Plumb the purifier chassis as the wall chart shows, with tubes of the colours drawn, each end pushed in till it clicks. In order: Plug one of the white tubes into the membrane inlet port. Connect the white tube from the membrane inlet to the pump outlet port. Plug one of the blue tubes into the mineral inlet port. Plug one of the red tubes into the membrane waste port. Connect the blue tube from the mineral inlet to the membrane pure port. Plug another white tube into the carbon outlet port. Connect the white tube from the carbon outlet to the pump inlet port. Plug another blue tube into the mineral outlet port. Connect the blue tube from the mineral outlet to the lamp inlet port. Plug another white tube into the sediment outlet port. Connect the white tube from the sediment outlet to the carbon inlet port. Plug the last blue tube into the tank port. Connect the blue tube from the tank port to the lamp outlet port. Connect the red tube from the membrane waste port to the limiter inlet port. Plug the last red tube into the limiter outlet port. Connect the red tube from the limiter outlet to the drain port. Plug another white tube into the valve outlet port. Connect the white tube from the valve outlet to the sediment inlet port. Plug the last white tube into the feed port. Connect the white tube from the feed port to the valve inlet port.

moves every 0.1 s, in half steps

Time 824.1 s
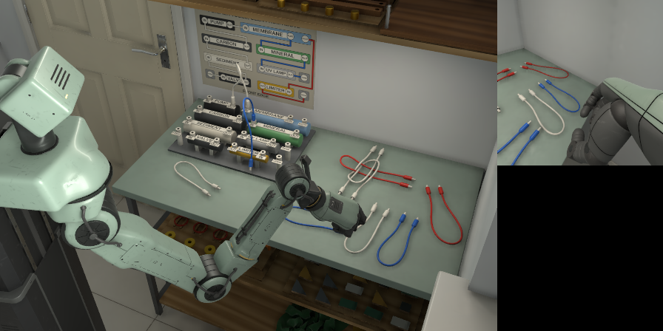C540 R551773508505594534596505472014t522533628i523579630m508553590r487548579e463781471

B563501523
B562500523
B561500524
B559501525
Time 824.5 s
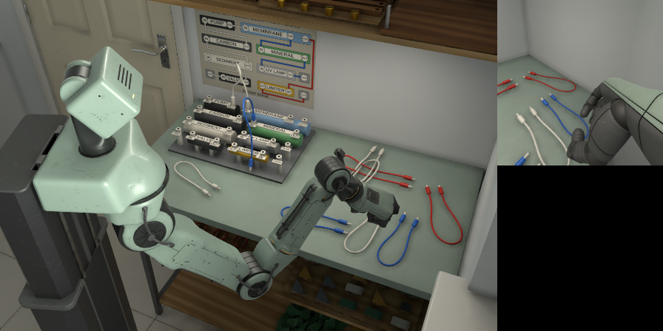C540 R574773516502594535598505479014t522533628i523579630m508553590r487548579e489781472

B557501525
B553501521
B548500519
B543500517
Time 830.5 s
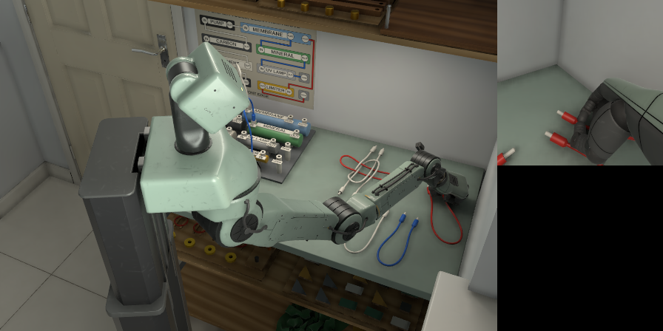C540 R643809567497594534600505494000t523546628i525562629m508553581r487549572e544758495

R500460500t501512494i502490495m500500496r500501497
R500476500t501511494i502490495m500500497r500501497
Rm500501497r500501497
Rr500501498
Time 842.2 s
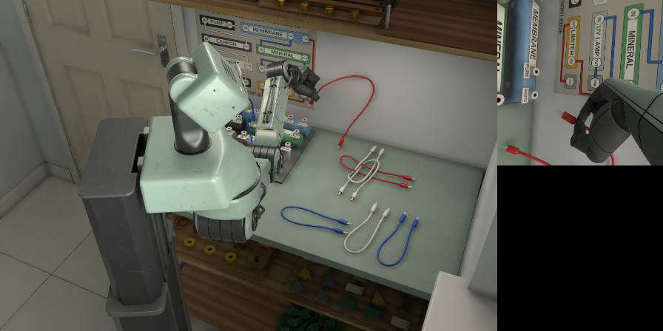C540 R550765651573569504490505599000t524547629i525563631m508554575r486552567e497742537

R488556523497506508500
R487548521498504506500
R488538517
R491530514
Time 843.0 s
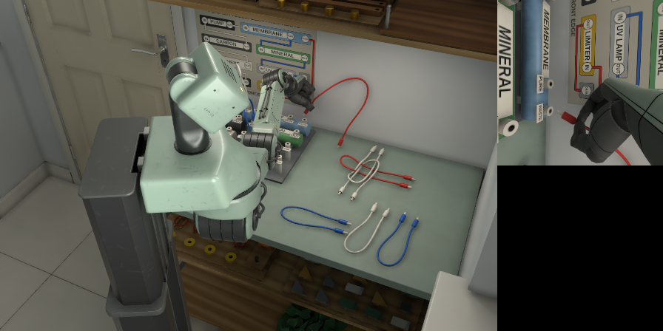C540 R547777656570571501493506600000t524547629i525563631m508554575r486552567e495734541

R500500500t500513493i502488493
Rt500512493i502489493m500500499
Rt500510494i501491494m500500501r500500501
Rt499507496i500493496m500499503r500499502
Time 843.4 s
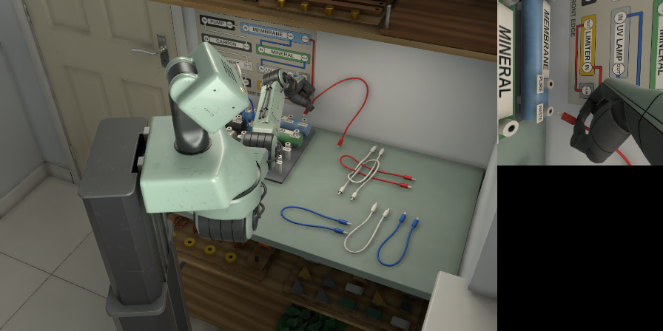C540 R547777656570571501493506600000t524546630i526563631m508554574r486552567e495734541

R502506501503502497500t499508496m500499504r500499503
R502514501504502493500t499509495i501492495m500499504r500499503
R500518500502502494500t500510495i502491495
R500514500t500510494
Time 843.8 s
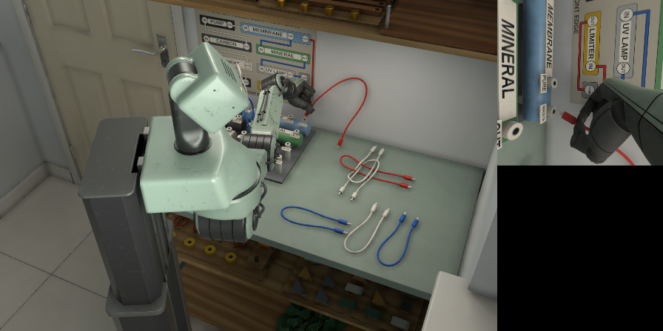C540 R547780656573569501494504600000t524546630i525563631m508553579r486551570e495735541

R500508500t500511494i502490494
R498506499i502489494m500500499r500500499
R498506499t500512493i502489493
R498506499501498498500i501489493m500501498
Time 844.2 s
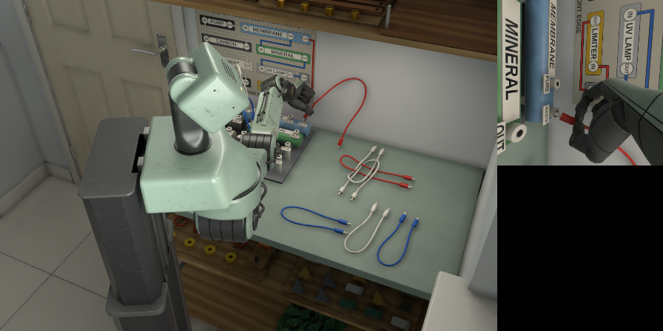C540 R547781656573568502494504600000t525546630i530563631m508553578r486551569e494735541

R496504499503494492500t499513493r500500499
R492500499503486484500i500488493r500501499
R490498499505482480500t501514492i503487492m500500499
R489498496505482479500t501515492
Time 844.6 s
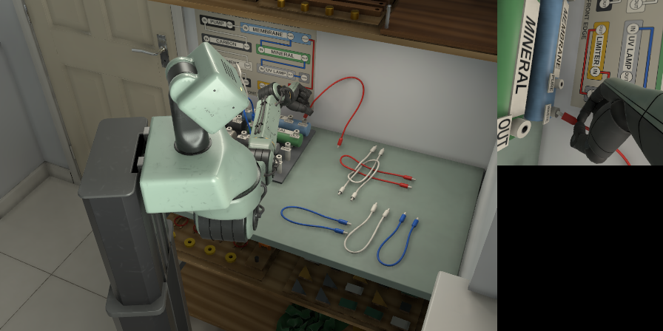C540 R546781656579560511484502599000t524546630i525563631m508554576r486552568e493744537

R489500496503482478500t501515491i503486491
R490502499503482478500t501516491m500500501r500499501
R490502499505482479500t501516490i503485490m500500502
R491504497505482479500t501517490r500499501
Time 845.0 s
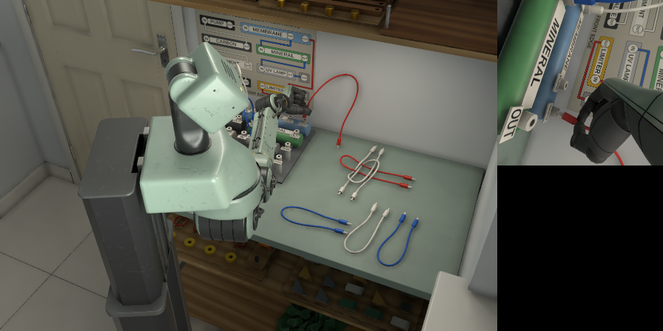C540 R543780657585546525471502596000t524546630i526563631m508554578r486551569e491755531

R491504497503482478500i503484490m500499502r500500501
R491506497503484480500t501518489i503484489
R492506497499490496500i503483489
R496504499494496513500t501519488
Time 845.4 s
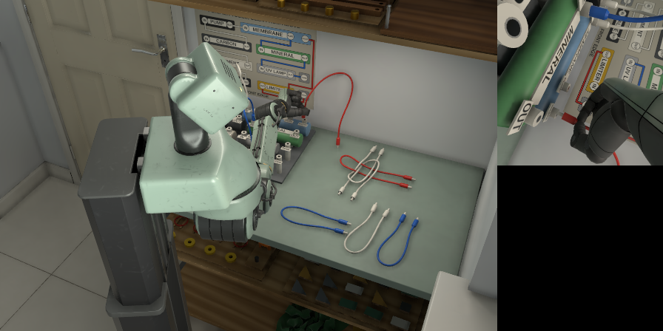C540 R541780657586539533462504593000t524546629i525563631m508553579r486551570e490761526

R500504500493500514500i504482488
Rt502520488
R501502498t502520487i504481487m500501499
Rt501518489i503484489m500501498r500500499
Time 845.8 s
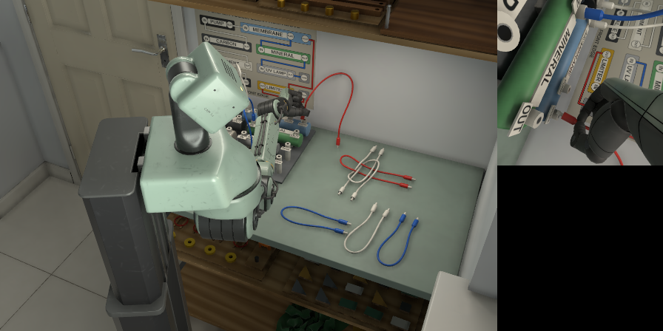C540 R541781656584544532462505593000t524546629i525563631m508553578r486551570e491760527

Rt501514492i503487492m500501497r500501498
Rt500513493i502488493
hold
hold
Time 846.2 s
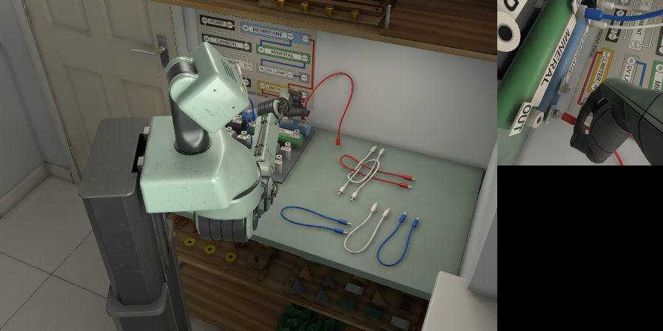C540 R541781656584544532462505593000t524546630i526563631m508554576r486552568e491760527

R500498500
R500496500
R502488501
R504482501
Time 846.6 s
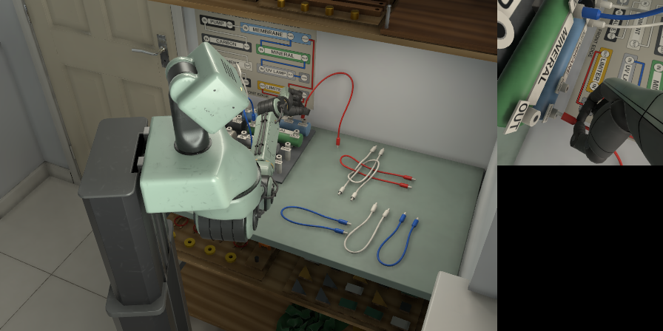C540 R541779657584544532462504593000t524546630i526563631m508554576r486552568e491760527

R506478500499502504500
R511478499498508506500
R512482502499512510500
R510490501497516514500
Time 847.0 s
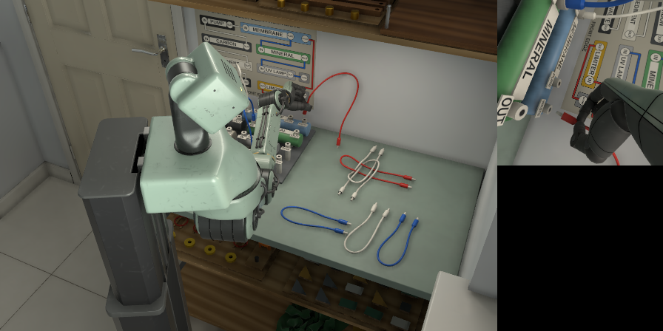C540 R544776656583549526468503595000t524546630i526563631m508554576r486552568e492756530

R510492501496520518500
R510496501496522518500t500514492i502487492
R510498501496522518500
R510500501496520518500t500513493i502488493r500500499
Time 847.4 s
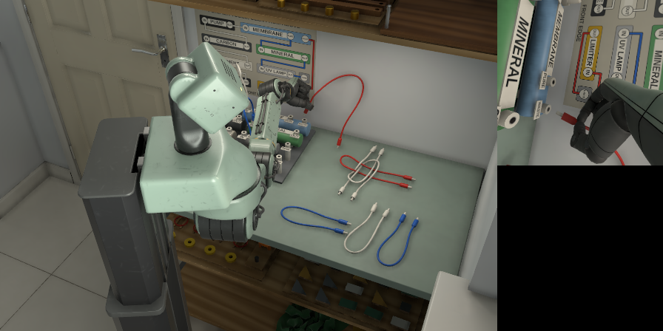C540 R546775656579561511484503599000t524546630i525563631m508554576r486552568e493746536

R508500501499518516500t501515491i503486491
R506504500497514514500t501514492i503487492m500500499
R504506499499510510500t500513493i502488493
R503506499500508506500t501514492i503487492
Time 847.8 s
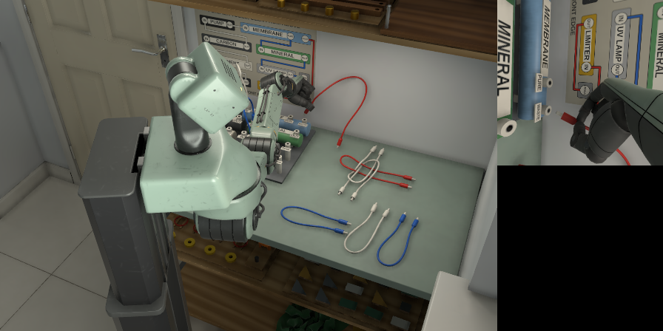C540 R547777656573568503494503600000t524546630i527563631m508554575r486552567e494737540

R500506500t500513492i502488492
Rt500513493
Ri503488493m500500501
hold
R503502499
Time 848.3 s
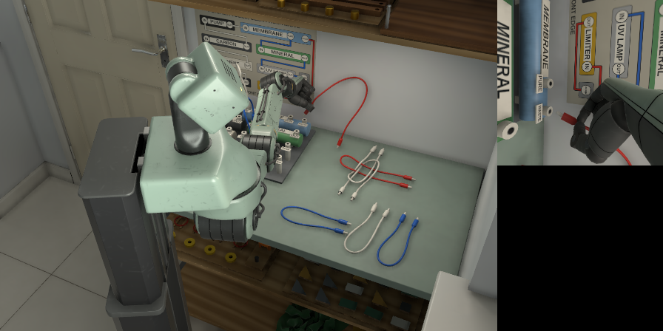C540 R547777656573568502494503600000t523546630i525563631m508554576r486552567e494736540

R504510501497498501500
R505516504497498503500
R505514504
R502512501
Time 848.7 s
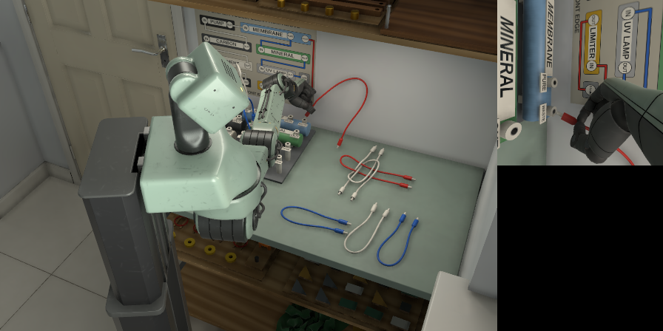C540 R548781657572569501494505600000t524546630i525563631m508554576r486552567e495732542

R500508500
R498508499
R500506500
R498508499501498498500
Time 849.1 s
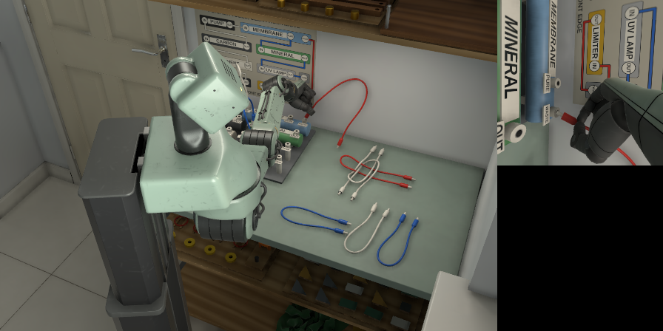C540 R548782657572569502493504600000t524546630i525563631m508554576r486552567e495732542

R494502500503492491500
R488500498504484482500
R487500495503482478500t501516491i503486491
R487500495504482476500t501518489i503484489
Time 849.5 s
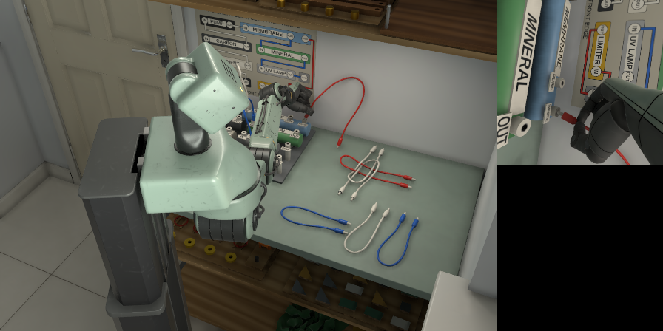C540 R546781657580559512483503598000t523546630i525563631m508554576r486552567e493744537

R486502497506482477500t502520487i504482487
R485502495505482479500t502522486i504480486
R487504495503482478500t502524484i504478484
R486504497504482476500t503525483i505477483
